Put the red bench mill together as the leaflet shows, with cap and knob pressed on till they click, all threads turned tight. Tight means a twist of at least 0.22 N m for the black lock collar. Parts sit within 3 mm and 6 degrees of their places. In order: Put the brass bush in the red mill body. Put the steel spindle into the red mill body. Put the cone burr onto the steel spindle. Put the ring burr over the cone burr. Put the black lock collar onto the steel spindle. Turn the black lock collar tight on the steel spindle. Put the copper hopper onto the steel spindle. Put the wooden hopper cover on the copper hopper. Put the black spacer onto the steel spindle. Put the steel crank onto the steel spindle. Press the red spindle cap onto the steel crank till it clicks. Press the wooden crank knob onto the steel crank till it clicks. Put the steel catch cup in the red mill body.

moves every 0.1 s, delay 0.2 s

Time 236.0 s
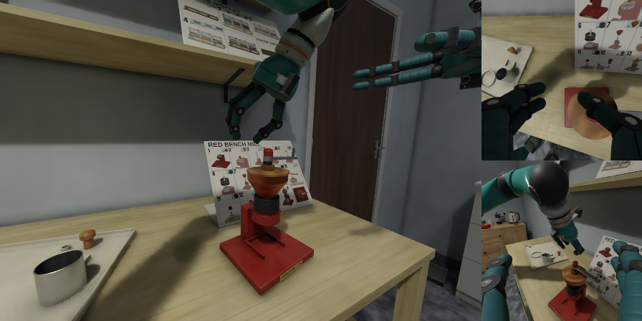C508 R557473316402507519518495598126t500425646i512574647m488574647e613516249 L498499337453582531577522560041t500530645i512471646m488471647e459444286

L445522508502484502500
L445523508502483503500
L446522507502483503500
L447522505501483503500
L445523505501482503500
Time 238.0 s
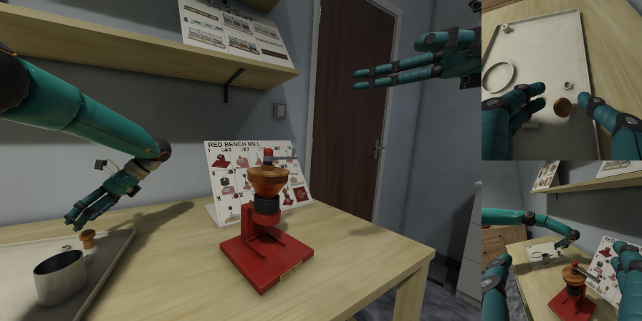C508 R557473316402507519518495598126t500425646i512574647m488574647e613516249 L405549344436571469477521595041t500530645i512471646m488471647e428483293

L501500500
hold
L500500500
L501502499
L502503498
L502504498
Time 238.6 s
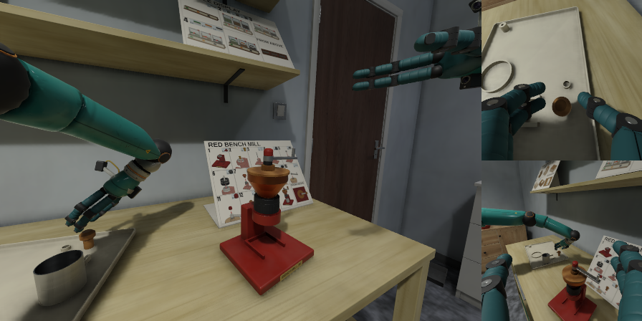C508 R557473316402507519518495598126t500425646i512574647m488574647e613516249 L405550344436571469477521595041t500530645i512471646m488471647e428483293

L501504498
L501505499
L500505500
L500505500
L500505500
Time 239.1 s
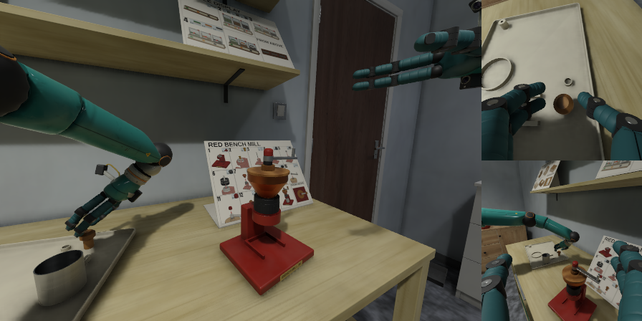C508 R557473316402507519518495598126t500425646i512574647m488574647e613516249 L405552343436571469477521595041t500530645i512471646m488471647e428484293

L500505500
L500505500
L500505500
L500505500
L500504500
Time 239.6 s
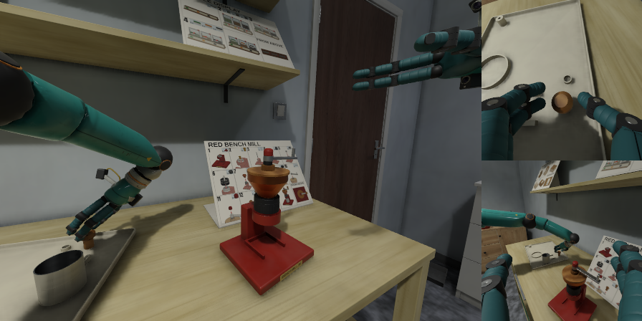C508 R557473316402507519518495598126t500425646i512574647m488574647e613516249 L405555343436571469477521595041t500530645i512471646m488471647e429487293

L500504500
L500503500
hold
hold
Lt500497500i500503500m500503500
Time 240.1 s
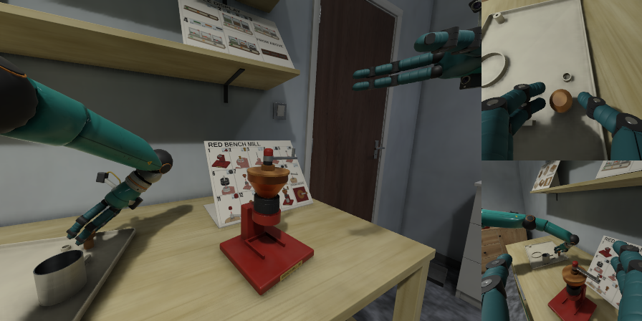C508 R557473316402507519518495598126t500425646i512574647m488574647e613516249 L405557343436571469477521595041t500530645i512471646m488471647e430488292

Lt500489500i500511500m500512500
Li500511500
Lt500498500i500502500m500502500
Lt500494498i500504499m500505498
Lt500491497i500506498m500508497
Lt500490497
Lt500491497i500506498m500509497
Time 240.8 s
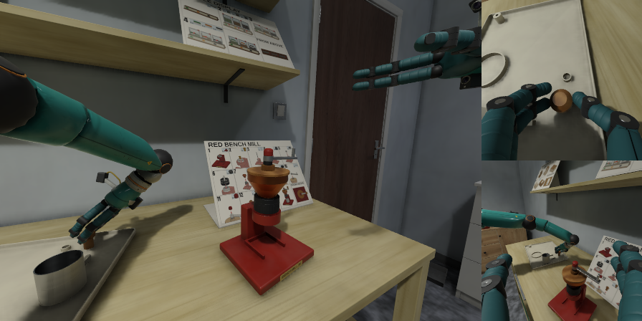C508 R557473316402507519518495598126t500425646i512574647m488574647e613516249 L405557343436571469477521595025t500521645i512480646m488479646e430488293

Lm500511497
hold
Li500502500
L500499500
L501492500
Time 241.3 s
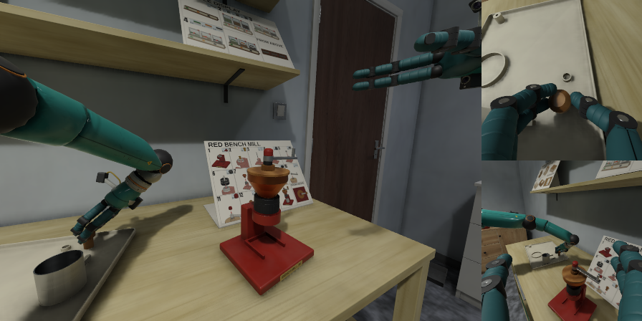C508 R557473316402507519518495598126t500425646i512574647m488574647e613516249 L405557343436571469477521595020t500519644i512486644m488478647e430488293

L502484500500501500500
L508476502500507500500
L516470503500514500500
L526468505499520500500e493458499
L533470506499524500500e500461498
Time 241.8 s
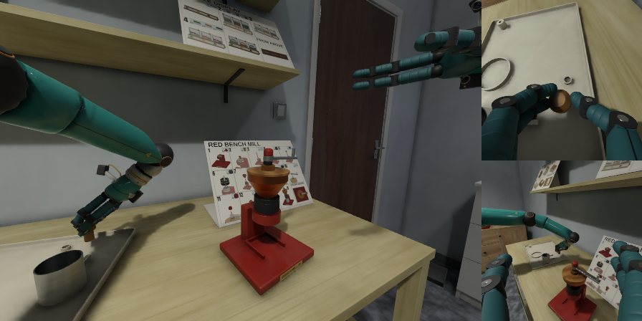C508 R557473316402507519518495598126t500425646i512574647m488574647e613516249 L408549344434571474485521597019t500519644i512486645m488479647e425477293

L538472507499526500500
L542470508500527499500
L544473507499526499500
L546472507499525500500
L548473506500524500500
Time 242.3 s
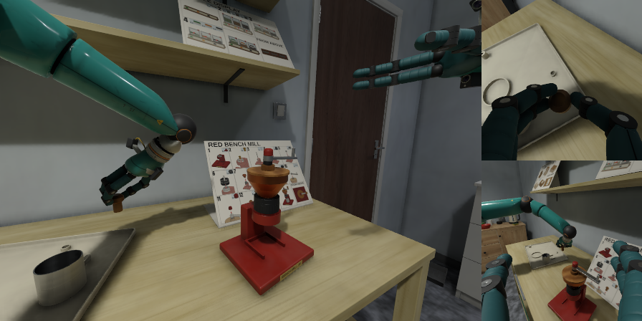C508 R557473316402507518518495598126t500425646i512574647m488574647e613516249 L428532348430571508531521593019t500519644i512486645m488479647e427458291

L549475504500524499500
L549476503499523499500
L549476503500522500500
L549477501500521500500
L550478499500520500500
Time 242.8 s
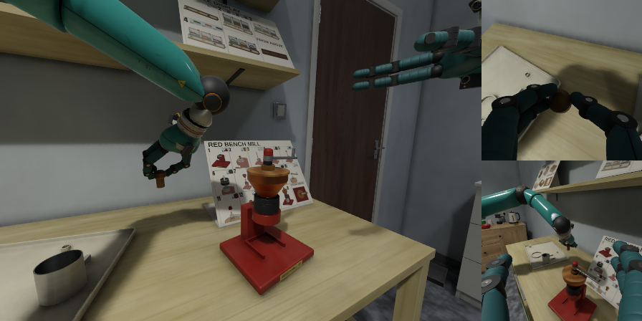C508 R557473316402507518518495598126t500425646i512574647m488574647e613516249 L455517352440571537569521569019t500519644i512486645m488479647e434448289

L550478498500520500500
L550479497500520500500e518486494
L550480495499519500500e519487494
L550480494499518500500e518489494
L550481493500518499500
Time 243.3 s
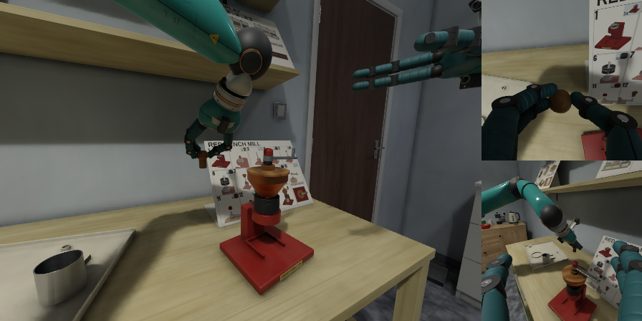C508 R557473316402507519518494598126t500425646i512574647m488574647e613516249 L483505351458570558590522538019t500519644i512486645m488479647e445441286

L550480492500519499500
L548482491500518500500
L545483491500516500500
L540485491500514500500
L536487491500512499500
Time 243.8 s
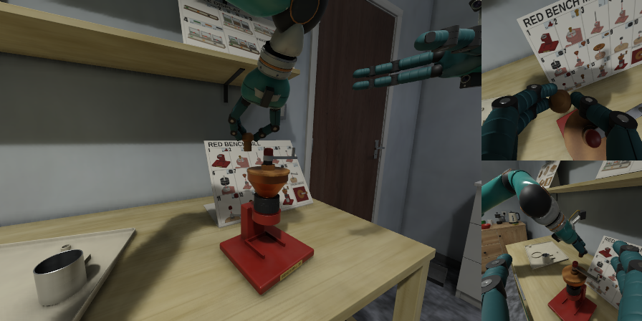C508 R557473316402507519518494598126t500425646i512574647m488574647e613516249 L511495347480571568597522505019t500519644i512486645m488479647e455437284

L531490491500511499500
L526494493500509500500
L518501495500507500500t500492498i500502499m500512497
L512506497500505500500
L505506499
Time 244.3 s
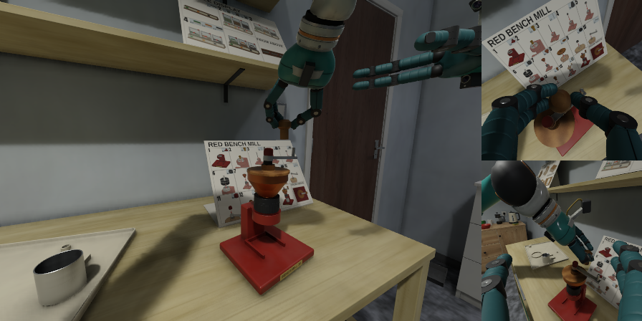C508 R557473316402507519518495598126t500425646i512574647m488574647e613516249 L528489343494571570596522485019t500519644i512486645m488479647e461436282

L501502500
hold
hold
L504501510
L509502520500500501500
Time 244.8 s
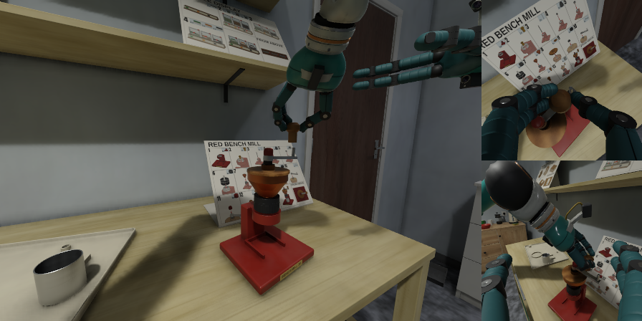C508 R557473316402507519518495598126t500425646i512574647m488574647e613516249 L531491342497571570596522482019t500519645i512487644m488479647e462437282

L509503520
L507502514500500501500
L504501507
hold
hold
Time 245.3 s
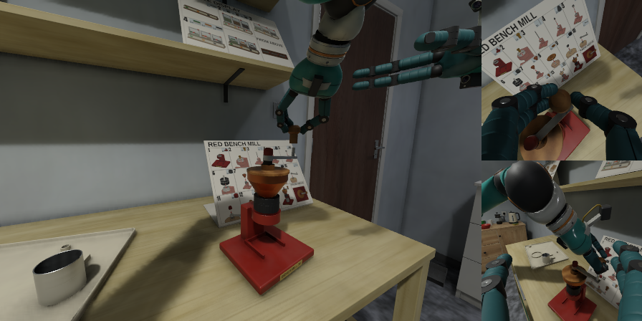C508 R557473316402507519518495598126t500425646i512574647m488574647e613516249 L534492350495571570596523482019t500519645i512487644m488479647e468442282

hold
L500501500
L500503500
L500504500
L500505500
L500505500
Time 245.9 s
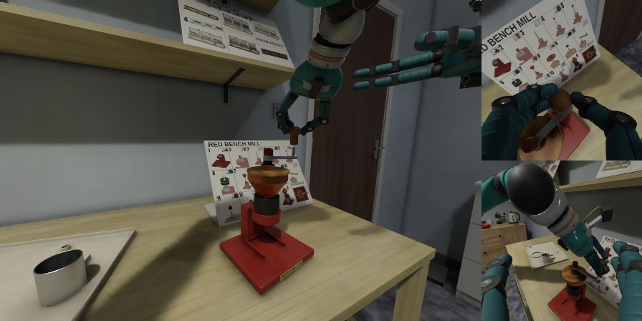C508 R557473316402507519518495598126t500425646i512574647m488574647e613516249 L534493350495571570596523483019t500519645i512487644m488479647e468442283

L500505500
L500505500
L500506500
L500506500
L500505500
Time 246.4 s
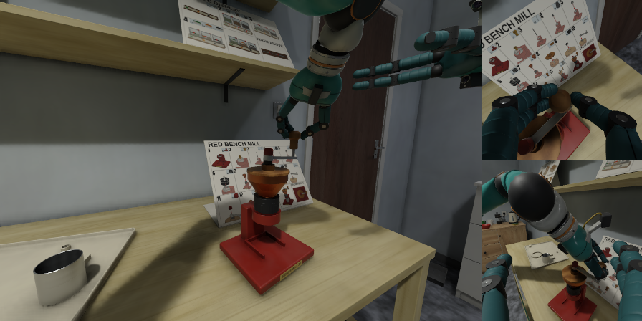C508 R557473316402507519518495598126t500425646i512574647m488574647e613516249 L534495350495571570596523483019t500519645i512487644m488479647e468444283

L500505500
L500505500
L500505500
L500505500
L500504500
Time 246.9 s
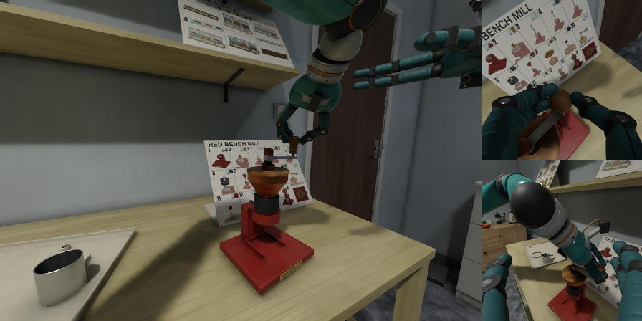C508 R557473316402507519518495598126t500425646i512574647m488574647e613516249 L534499350495571570596523483019t500519645i512487644m488479647e468445284

hold
hold
hold
L500502500t500487495i500505498m500516494
L500504499t500484494i500508497m500519493
L499505499t500483493i500508497
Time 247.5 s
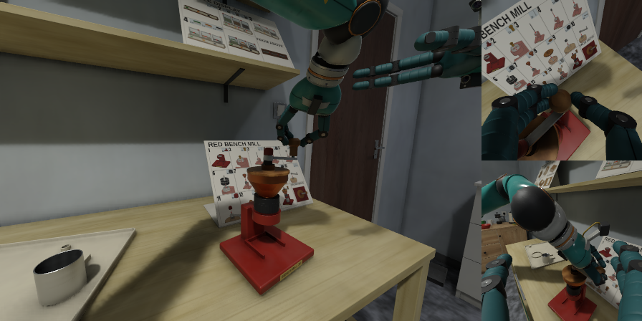C508 R557473316402507519518495598126t500425646i512574647m488574647e613516249 L534500351495571570596523483019t500519645i512487644m488479647e468446284

L499506500m500519493
L499506500
L499506500
L499506500499501501500
L499507499
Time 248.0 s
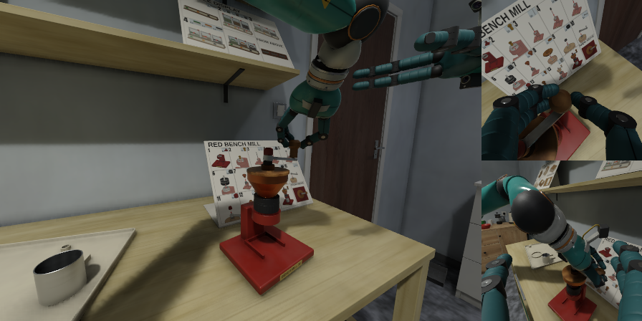C508 R557473316402507519518495598126t500425646i512574647m488574647e613516249 L534501351496571571596523483018t500519645i512489644m488480646e468446284

L499507499
hold
L498507500
L498508499
hold
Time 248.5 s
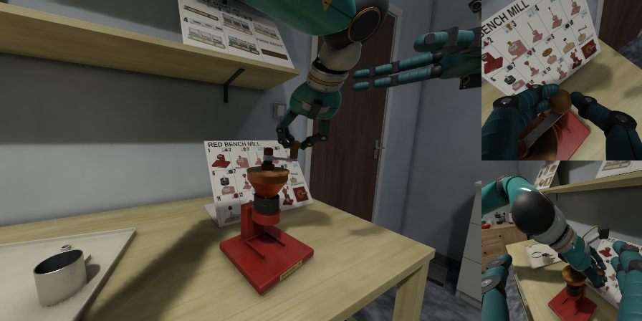C508 R557473316402507519518495598126t500425646i512574647m488574647e613516249 L535501351496571571595524482018t500519645i512489644m488480646e468447284

hold
L498508500499499500500
hold
hold
L498508499
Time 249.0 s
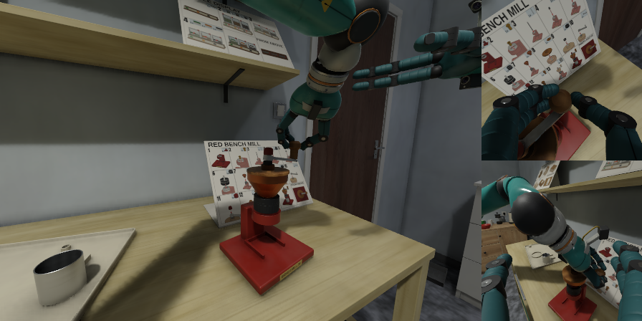C508 R557473316402507519518495598126t500425646i512574647m488574647e613516249 L535502351496571571595524482018t500519645i512489644m488480646e469447284

hold
hold
hold
L498508499
hold
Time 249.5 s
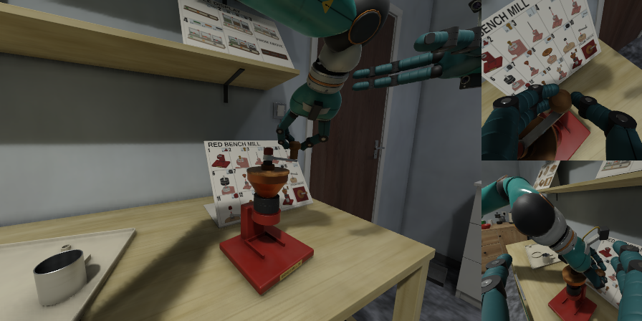C508 R557473316402507519518495598126t500425646i512574647m488574647e613516249 L535502351496570571595524482018t500519645i512489644m488480646e469447284

L498509499
hold
hold
hold
hold
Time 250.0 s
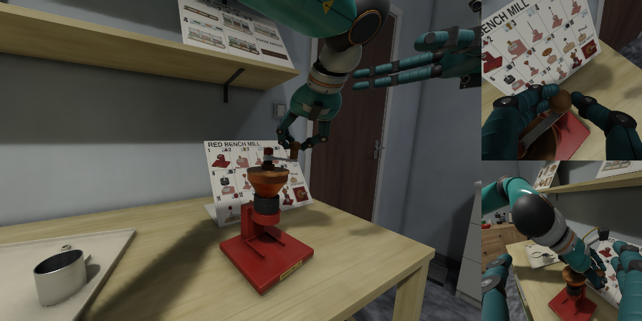C508 R557473316402507519518495598126t500425646i512574647m488574647e613516249 L535502351496570571595524482018t500519645i512489644m488480646e469447284

hold
hold
hold
L499500500500500500500
L497500500499500500500
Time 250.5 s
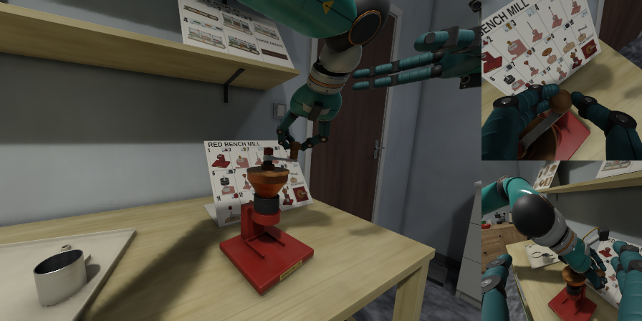C508 R557473316402507519518495598126t500425646i512574647m488574647e613516249 L535502351495570571595524482018t500519645i512489644m488480646e469447284

L495500500498499499500
hold
hold
hold
hold
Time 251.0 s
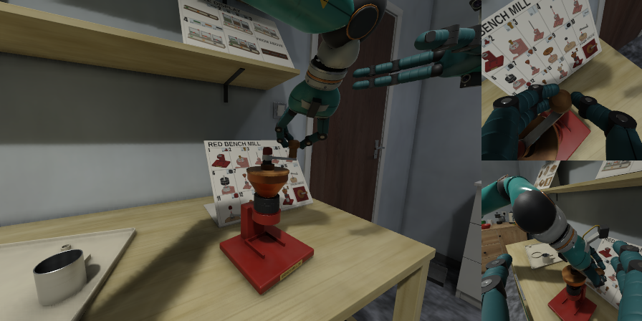C508 R557473316402507519518494598126t500425646i512574647m488574647e613516249 L534501350495571570596523482018t500519645i512489644m488480646e468446284

hold
L500500500
Lt500482493i500505498
hold
hold
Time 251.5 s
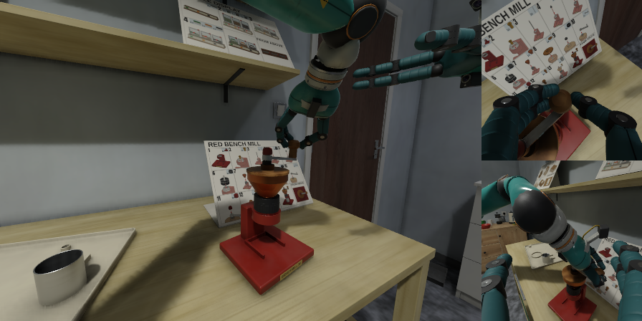C508 R557473316402507519518494598126t500425646i512574647m488574647e613516249 L534501350495572570596523483018t500519645i512489644m488480646e468446284

L500500500
hold
hold
hold
Lt500487495i500504499m500514496
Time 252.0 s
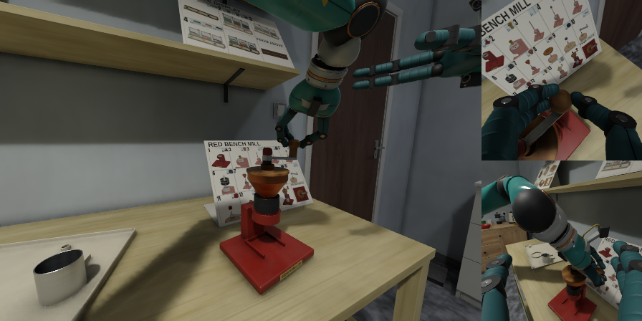C508 R557473316402507519518494598126t500425646i512574647m488574647e613516249 L534500350495572570596523483018t500519645i512489644m488480646e468446284

Lt500495499i500501500m500505499
Lt500501500i500499500m500499500
Lt500502500i500498500m500498500
Lt500503500i500497500m500497500
Lt500504500i500495500m500496500
Lt500508500i500486502m500493500
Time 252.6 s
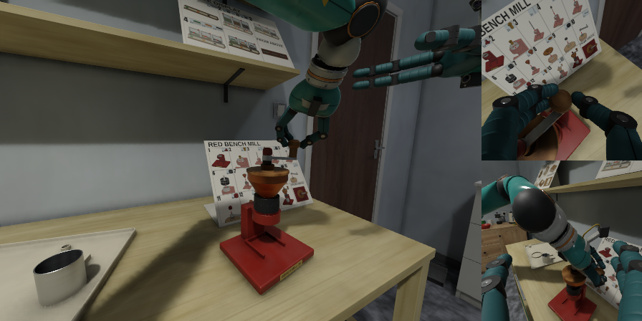C508 R557473316402507519518494598126t500425646i512574647m488574647e613516249 L534501350495572570596523483022t500521645i512487644m488477647e468446284

Li500487502m500496500
Lm500497500
Li500495501
L500499500
L499494499
